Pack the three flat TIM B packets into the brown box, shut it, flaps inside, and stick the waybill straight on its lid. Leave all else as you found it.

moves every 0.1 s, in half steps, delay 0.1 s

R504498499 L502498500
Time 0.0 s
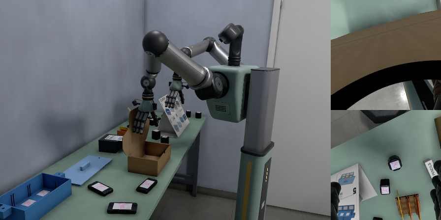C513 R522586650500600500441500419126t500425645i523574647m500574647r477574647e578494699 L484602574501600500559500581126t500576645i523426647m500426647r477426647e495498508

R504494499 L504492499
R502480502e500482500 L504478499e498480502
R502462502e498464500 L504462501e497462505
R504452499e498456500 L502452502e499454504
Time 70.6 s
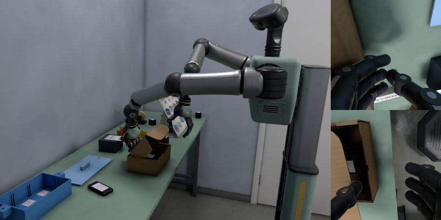C513 R523603568486599504594514470060t500458644i523535647m500535647r477535647e556499627 L462635586497594533412481544000t500509644i523497646m500495647r477498646e517537512

R496458501
R498478500t500502500
R500492500
hold
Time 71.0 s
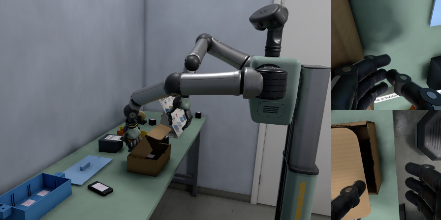C513 R522595568487599504594514470056t500462645i523535647m500535647r477535647e559493627 L462635586497594533412481544000t500509644i523497646m500495647r477498646e517537512

hold
hold
Lm500501499
Lt500497499
R504500499
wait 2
Lm500502500
R498498500
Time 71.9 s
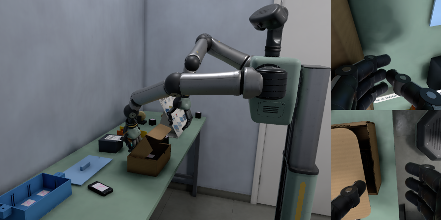C513 R522596568487599504594514470055t500462645i523535647m500535647r477535647e559493627 L462635586497594533412481544000t500509644i523497646m500494646r477498646e517537512

R479496505
R453494511500500502500 Lm500502499
R432490517501500504500
R420492520503500504500
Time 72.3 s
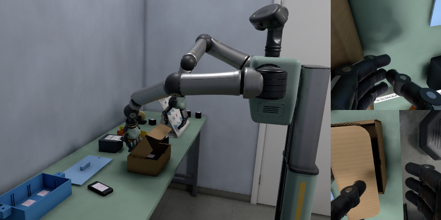C513 R514595570486599504594514470055t500462645i523535647m500535647r477535647e559493627 L462635586496594533412481544000t500509644i523497646m500494647r477498646e517537512

R420506522503502504500
R430524521501502504500e481522479
R453534513
R475538508
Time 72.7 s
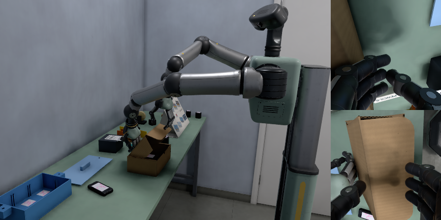C513 R498598575484599505594516469055t500462645i523535647m500535647r477535647e556496623 L462635586496594533412481544000t500509644i523497646m500494647r477498646e517537512

R487542506500500498500 Lt500497500
R492540503497500494500
R496542503
R496542503500500502500 Lt500497499
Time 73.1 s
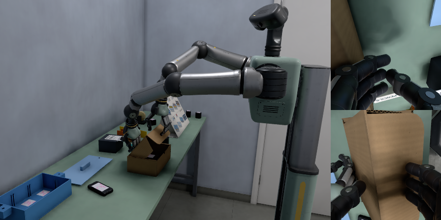C513 R494607576487599504594513469055t500462645i523535647m500536647r477536647e553502621 L462635586496594533412481544000t500509645i523497646m500494647r477498646e517537512

R502542500503500508500
R506540499504500512500
R514540496507500521500 Lm500503499
R517540495511500529500r500499500
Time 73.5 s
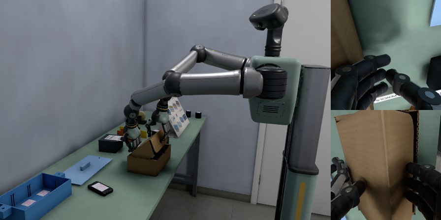C513 R495616576481598506593520469056t500462645i523536647m500536647r477536647e551508621 L462635586496594533412481544000t500508645i523497646m500494647r477498646e517537512

R519536493511500529500m500499500
R517532493507500521500e492516485
R516524496500500502500
R512512496493500481500
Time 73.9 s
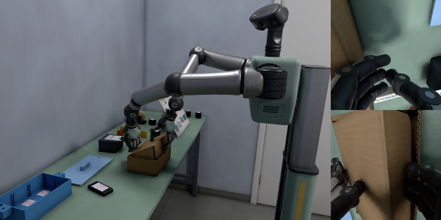C513 R498624574464593512588537471057t500461645i523536647m500536647r477536647e550511620 L462635586496594533412481544000t500508645i523497646m500494647r477498646e517537512

R508508499489500469500
R506510499489500465500t500505500i500497500m500497500r500498500
R506516497486500464500t500506500r500497500
R506520497487500466500t500501501i500500499m500500499r500500499
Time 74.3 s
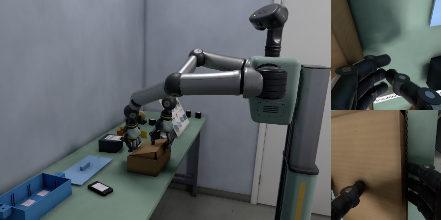C513 R499626574485599505594516469055t500462645i523535647m500535647r477535647e550513620 L462635586496594533412481544000t500508645i523497646m500494647r477498646e517537512

R506522499490500473500i500501500m500501500r500501500
R504522499493500481500 Lt500497499
R504514499496500488500t500501500
R506508499
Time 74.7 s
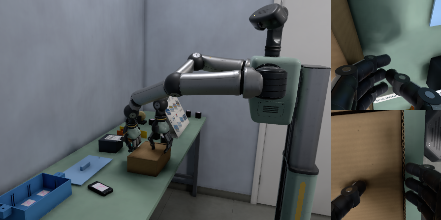C513 R500630574502600499595498469055t500463645i523535647m500535647r477536647e548519618 L462635586496594533412481544000t500508645i523497646m500494647r477498646e517537512

hold
Lt500498499
R506504499t500499500i500502500m500502500r500502500 L502494500m500503499
R508482499t500498500i500503500 L498472500t500503500i500494501m500497500r500494501
R506452499m500502500r500502500 L494444499t500513500i500484501m500489500r500484501
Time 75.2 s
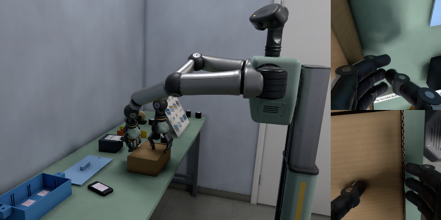C513 R500630574502600499595498469056t500462645i523536647m500536647r477536647e548519617 L462635586496594533412481544000t500508645i523497646m500494647r477498646e517537512

R501418508501500504500 L496418490500498500500t500518500i500482500m500484499r500479500
R504404524504498514500m500501500e525430529 L502406475498498500500t500517500i500484500m500484500r500482500
R499406547509494529500 L514408445494496501500t500511500i500489500m500489500
R497422569512494539500 L528420419490494500500e488426425
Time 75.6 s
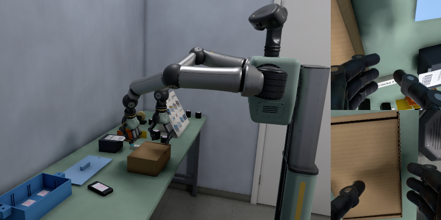C513 R500615576498600500595502469059t500461645i523538647m500537647r477537647e552508622 L460619584495594533412481543024t500522645i523481646m500480647r477480646e515526507

R494436590513494543500 L534428404488494498500
R490448607511494543500 L535432397488494498500r500499500
R488460617510494539500 L536432393488494498500
R486470620509494535500e571516594 L536432395488494498500
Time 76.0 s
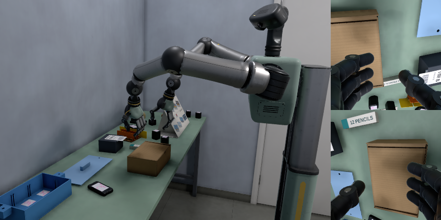C513 R497600596466594508591535475059t500461645i523538647m500538647r477538647e565496640 L467603563494597525410484540035t500528645i523474647m500474647r477475647e514510486

R480480620509496533500e573530590 L536434393488492498500
R473494615509496531500e567552583 L536432391486492498500
R452522593509496535500e542578564 L536432391486492498500
R431552565510498539500e517596542 L536434393486492498500
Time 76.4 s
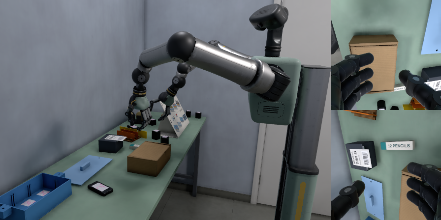C513 R491596622444582512580557482059t500461645i523538647m500538647r477538647e580502660 L475588540493598516408487537036t500528645i523474647m500474647r477474647e519499466

R425574524510500537500e481600511 L532438396488494498500e537460442
R424584492509500533500e457596484 L529442402488494498500e543450453
R429580473507500529500e451596473 L524452421490494498500e538456468
R441572471504500526500e454584465 L519464442493496497500e525474480
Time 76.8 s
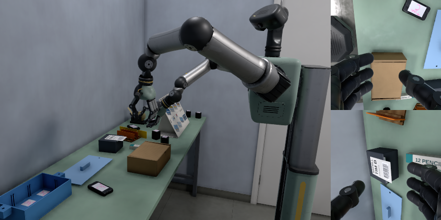C513 R474610630425564516562577487059t500461645i523538647m500538647r477538647e578522664 L482574518492599507406491533036t500528645i523474647m500474647r477474647e528489451

R458556476503498518500 L513478466496498499500e515484492
R471534482502498512500 L509486480496498499500e508486501
R486514488 Le501490508
R499506494
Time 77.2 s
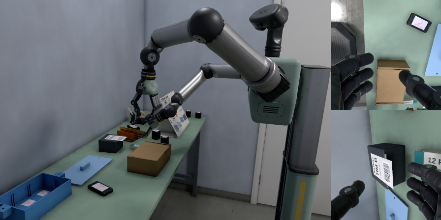C513 R464622626417553518552585489059t500461645i523538647m500538647r477538647e571535658 L485568509493600503405493531036t500528645i523474647m500474647r477474647e533484447

R502498498500500502500
hold
R502498498
hold
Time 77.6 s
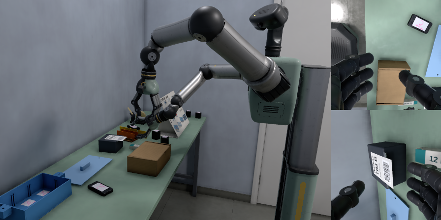C513 R463623625416552518551586489059t500461645i523538647m500538647r477538647e570535657 L485568509494600502405493531036t500528645i523474647m500474647r477474647e533484447

hold
hold
L500498502
hold
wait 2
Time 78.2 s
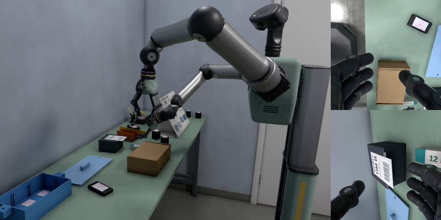C513 R463623625416552518551586489059t500461645i523538647m500538647r477538647e570535657 L485568509494600502405493531036t500528645i523474647m500474647r477474647e533484448

R485516494502498510500t500503500i500496500m500496500r500496500e494538489
R466536489503498518500t500507500i500493500m500493500r500493500e484566472
R456550489505498521500t500510500i500490500m500490500r500490500e475580455
R451548487506498523500t500512500i500489500m500489500r500489500e478588449
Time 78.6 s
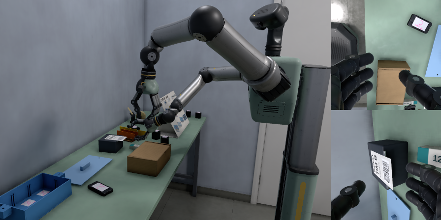C513 R460627624413546518545589490054t500463645i523535647m500535647r477535647e569542654 L485568509494600502405493531036t500528645i523474647m500474647r477474647e533483448

R460534492505498517500t500502500i500499500m500499500r500499500e485574456
R467518499502500510500t500506499i500497499m500497499r500497499e491546465
R470508505t500502500i500497500m500497500r500497500
R477506506i500498500m500498500r500499500
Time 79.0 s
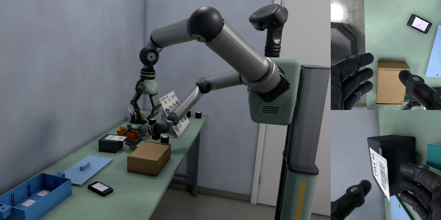C513 R450634622408535518534594493040t500470645i523528647m500528647r477528647e565556645 L485568509494600502405493531036t500528645i523474647m500474647r477474647e533484448

R486500502t500504500i500498500m500498500r500498500
R496498503t500501500r500499500
hold
Rt500504499i500497500m500497500r500497500
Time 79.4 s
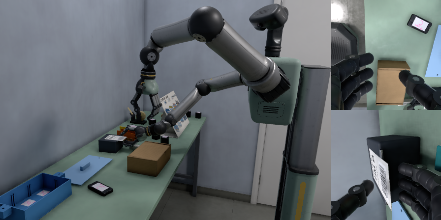C513 R446635623408535518534594493033t500474645i523526647m500525647r477525646e564558643 L485568509494600502405493531036t500528645i523474647m500474647r477474647e533484448

Rt500501500i500499500m500499500r500499500
Rt500501500
Rt500505499i500497499m500497499r500497499
R502496500t500501500i500499500m500499500r500499500
Rt500503500i500498500m500498500r500498500
Rt500498501i500500501m500501501r500501501
hold
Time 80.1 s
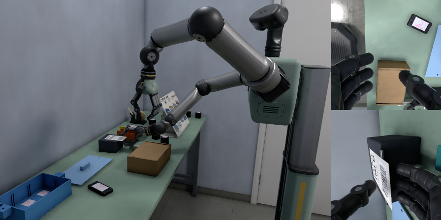C513 R446635623408535518534594493028t500477645i523523647m500523647r477523647e564558643 L485568509494600502405493531036t500528645i523474647m500474647r477474647e533484448

Rm500501500r500501500
Rt500507500i500496500m500495499r500496500
hold
Ri500496500
Rt500508499i500496500m500496500r500496500
Rt500508499m500496500
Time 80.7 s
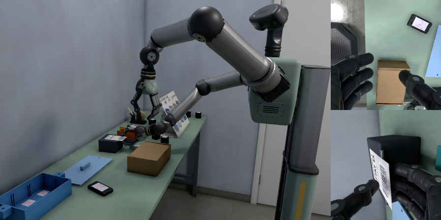C513 R446635623408535518534594493019t500482645i523519647m500519646r477519647e564558643 L485568509494600502405493531036t500528645i523474647m500474647r477474647e533484448

Rt500508499m500496500
Rt500508498m500495499
Rt500508498m500495499
Rt500507498m500495499
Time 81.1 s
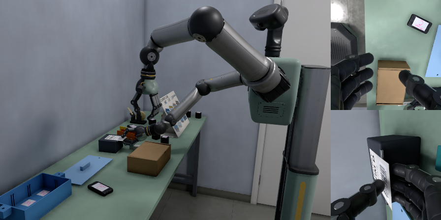C513 R446635623408535518534594493006t500490644i523517647m500514646r477517647e564558643 L485568509494600502405493531036t500528645i523474647m500474647r477474647e533484448

Rm500495499
Rt500504498m500495499
Rt500505498
Rt500506498m500495498
R504484499500500498500t500507498
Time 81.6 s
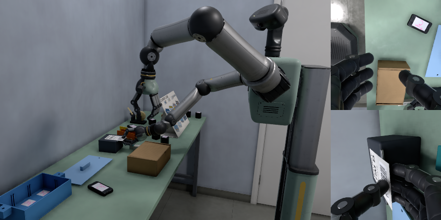C513 R446635623408535518534594493000t500496642i523516647m500510645r477517647e564558643 L485568509494600502405493531036t500528645i523474647m500474647r477474647e533484448

R508462499499500496500t500507497
R514442498499500492500
R518432497498500490500t500505497
R514426498499500492500
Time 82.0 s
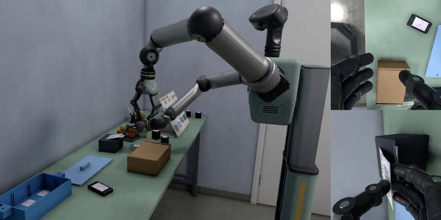C513 R447626623410539518538592492000t500498642i523516647m500511646r477517647e565553647 L485568509494600502405493531036t500528645i523474647m500474647r477474647e533484448

R510430498499500492500
R508424499499500492500
R508414497497502494500
R506402497497502496500
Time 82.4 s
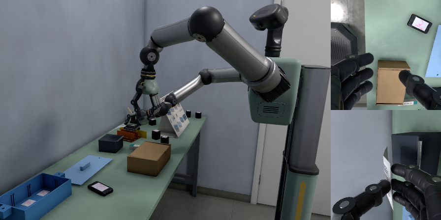C513 R449610622412544518543590491000t500498642i523516647m500512646r477517647e569543654 L485568509494600502405493531036t500528645i523474647m500474647r477474647e533484448

R506388497499502496500e506448513
R505380495499502494500
R507378493499504494500
R514384486499504494500
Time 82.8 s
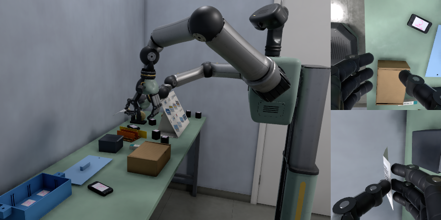C513 R450586621414547519546588490000t500498642i523516647m500512646r477517647e571532658 L485568509494600502405493531036t500528645i523474647m500474647r477474647e533483448

R523384476497504492500
R536396458496506488500
R551414439496508486500e465446459 L504498499
R565442423495506483500e462442449
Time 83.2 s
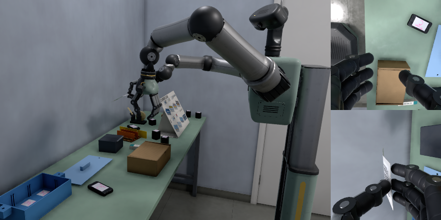C513 R457563615418553520551585486000t500498642i523516647m500512646r477517647e570522657 L485568509494600502405493531036t500528645i523474647m500474647r477474647e533483448

R573466412495506483500e466420440
R577492409495506483500e473402431
R579512411497506480500e480400422
R574534418497506482500e483416420
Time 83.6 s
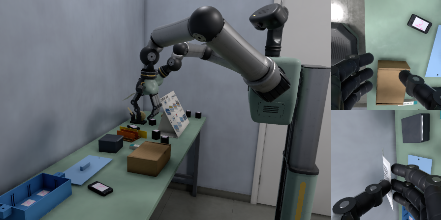C513 R473558596425563521560578482000t500498642i523516647m500512646r477517647e564505645 L485568509494600502405493531036t500528645i523474647m500474647r477474647e533483448

R564554429496506486500e484436424
R554570443496504488500e485454427
R540576459499502492500e484472434
R530582471e476504449
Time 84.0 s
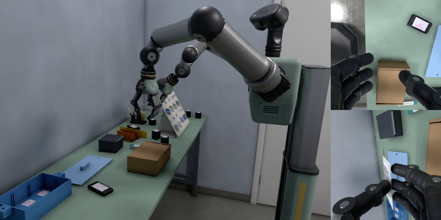C513 R486570581432570522566572478000t500498642i523516647m500512646r477517647e562490629 L485568509494600502405493531036t500528645i523474647m500474647r477474647e533484448

R525586478e468532466
R522590482498500498500e465550473
R518590483
R518588485
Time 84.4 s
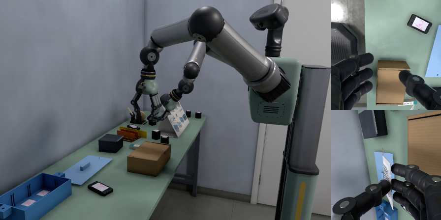C513 R490590576433571522567571478000t500498642i523516647m500512646r477517647e556494619 L485568509494600502405493531036t500528645i523474647m500474647r477474647e533484448

R518582485
R516568487
R511546492500500500500
R508526497
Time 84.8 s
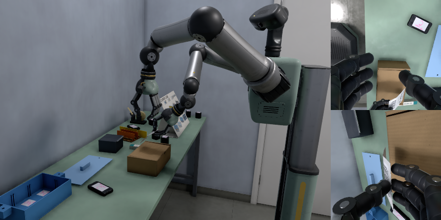C513 R493607573433571522567571478000t500498642i523516647m500512646r477517647e550506614 L485568509494600502405493531036t500528645i523474647m500474647r477474647e533484448

R504510499
hold
hold
hold
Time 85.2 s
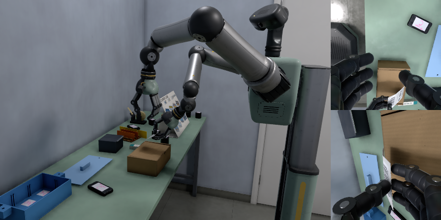C513 R494609573433571522567571478000t500498642i523516647m500512646r477517647e549509613 L485568509494600502405493531036t500528645i523474647m500474647r477474647e533484448

R508518499500498500500e497508492 L499508520
R512538496500496500500 L495520543500500502500
R512546498 L487536571501500504500
R512542500500498500500 L482546592501500504500
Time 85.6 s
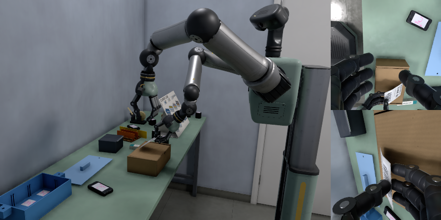C513 R495615572433571521568571479000t500498642i523516647m500512646r477517647e548511612 L483571515493600503405493531036t500528645i523474647m500474647r477474647e531484452

R516540498 L482552604501498504500
R516534496 L483552610503498506500
R517532495 L483554610503500506500e469530602
R516528498 L480556608503500506500e476534609
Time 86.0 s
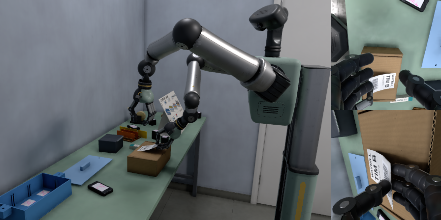C513 R497623571432571521568571479000t500498642i523516647m500512646r477517647e547518609 L478584538490599503405490530036t500528645i523474647m500474647r477474647e522490470

R512516498 L479556611503498506500
L480556608503498506500
L480556608503500506500
L481560602501500506500
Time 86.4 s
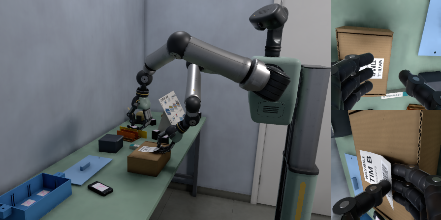C513 R499627571432571520568571479000t500498642i523516647m500512646r477517647e546521608 L473596562487599505405487529036t500528645i523474647m500474647r477474647e518498494

L489566585501500506500
L500570563503500506500
L509574531
L513572506
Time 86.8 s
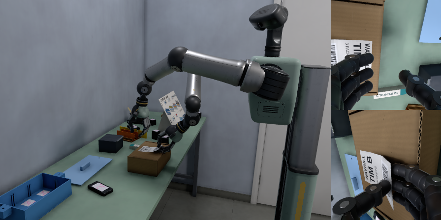C513 R499627571432571520568571479000t500498642i523516647m500512646r477517647e546521608 L471612579485599505406484529036t500528645i523474647m500474647r477474647e519512514

L516564496500500502500
L513554494
L510538496
L506526497
